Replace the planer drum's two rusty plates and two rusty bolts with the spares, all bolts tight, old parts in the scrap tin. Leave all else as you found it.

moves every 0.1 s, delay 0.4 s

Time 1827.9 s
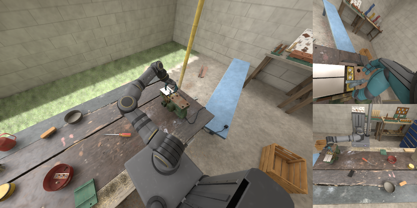C551 R526636395498600501600502495053t513506604i520571605m506572605e465596324 E462552

R501498496501419498500e606420482
R500497497502418499500e599449496
R500493499503416500500
R500492500504414500500
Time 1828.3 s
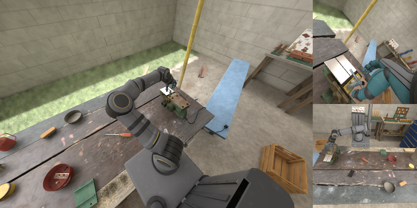C551 R525633395498600499566502575053t513506604i520571605m506572605e468572310 E462552

R501493500503413501500
R502497500502413502500e530532555
R503499499500415502500
R503505497499434502500
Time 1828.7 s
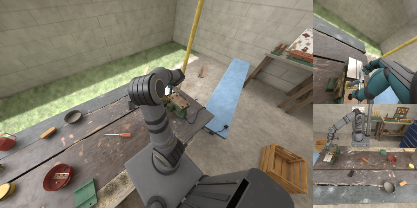C551 R525633393500600497488503599053t513506604i520571605m506572605e496552308 E462552

R503510497499458502500
R502515497
R501518498
R500515499
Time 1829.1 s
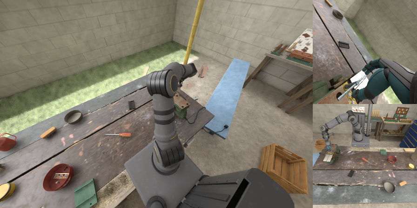C551 R525631394502600501415502553053t513506604i520571605m506572605e506559321 E462552

hold
hold
hold
hold
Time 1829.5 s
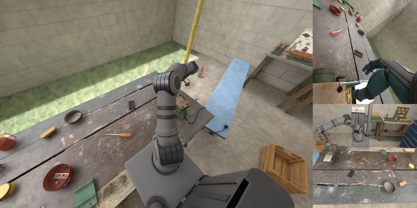C551 R526635393500600501402500519053t513506604i520571605m506572605e510565329 E462552

hold
R499500501500516500500
R498500501500533500500
R498500501500547500500e482476473
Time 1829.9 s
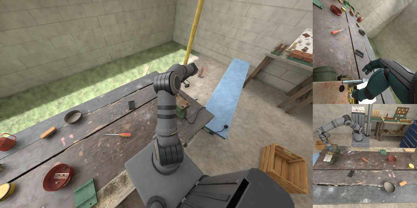C551 R526637393500600501402500519053t513506604i520571605m506572605e510566329 E462552

R498499500500554500500
R499499500500556501500
R499499501500557500500
R500500501500557500500
R499500501500557500500e480484466
